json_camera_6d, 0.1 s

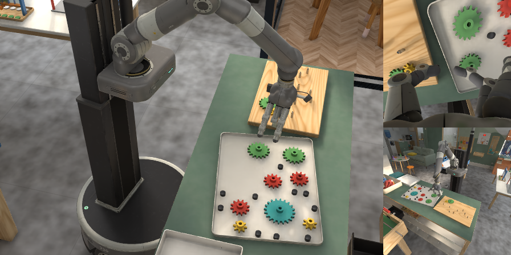R 339 -26 1877, -1 76 65, -47 57 -68, 27, tips 0 -27 158, 30 124 157, 0 24 160, -30 124 157. Base. Camera 1350, 0 -74 -67
{"arm": {"position": [0.339, -0.026, 1.877], "rotation": [0.884, 0.311, -0.350, -0.468, 0.567, -0.678], "gripper": 0.027, "thumb": [0.000, -0.027, 0.158], "index": [0.030, 0.124, 0.157], "middle": [0.000, 0.024, 0.160], "ring": [-0.030, 0.124, 0.157]}, "base": [0.000, 0.000, 0.000]}

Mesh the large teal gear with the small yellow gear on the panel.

{"arm": {"position": [0.334, 0.010, 1.837], "rotation": [0.867, 0.337, -0.367, -0.498, 0.552, -0.669], "gripper": 0.027, "thumb": [0.000, -0.027, 0.158], "index": [0.030, 0.124, 0.157], "middle": [0.000, 0.024, 0.160], "ring": [-0.030, 0.124, 0.157]}, "base": [0.000, 0.000, 0.000]}
